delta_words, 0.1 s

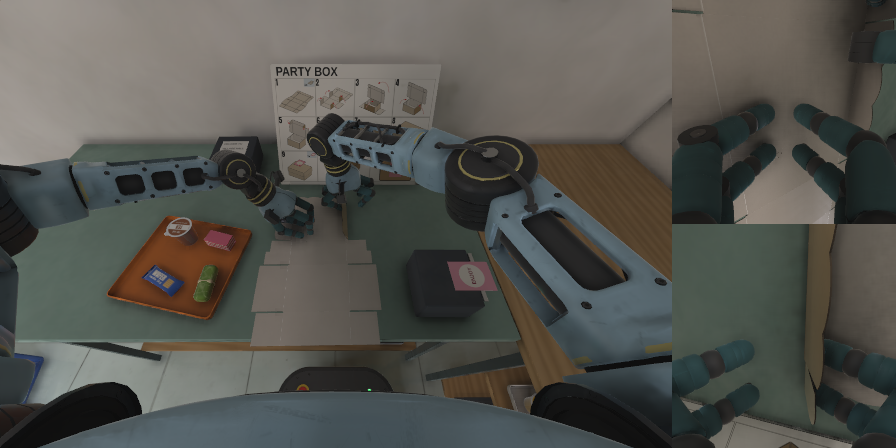R 44 509 431, 27 96 0, -96 27 0, 37, tips 19 -27 111, 19 26 111, -19 27 111, -19 -26 111. L -78 497 347, 52 85 0, 85 -52 -1, 13, tips 19 15 131, 19 -15 131, -19 -14 131, -19 15 131. Base. Head 0 54. Camera 519, 0 81 58, 100 0 0

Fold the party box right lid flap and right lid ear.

R right 8 up 3 near 23 tipleft 8 close 1t500500500i500500500r500500500 L right 1 down 5 tipaway 0 open 7i500493502m500488504r500500500 B500500500 E500500
